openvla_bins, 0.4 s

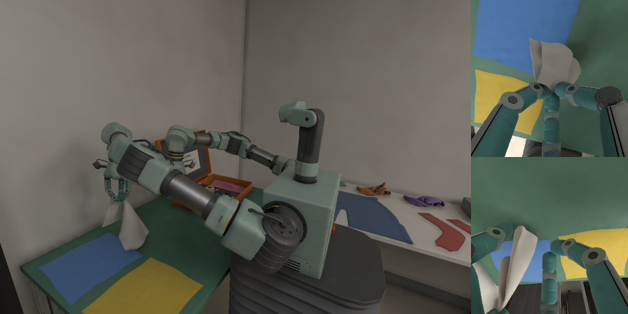R -257 153 878, -15 96 22, 35 26 -90, 34, tips 0 -56 147, 9 5 147, -9 5 147. L -434 153 809, -10 96 26, -32 -28 91, 2, tips 0 16 144, 5 0 147, -5 1 146. Base. Camera 622, 4 -96 -28

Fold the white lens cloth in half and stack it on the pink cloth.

121 151 145 109 102 154 61 128 128 128 128 128 128 128 128 128 128 128 128 128 128 128 26 128 128 128 128 128 128 128 128 128 128 128 128
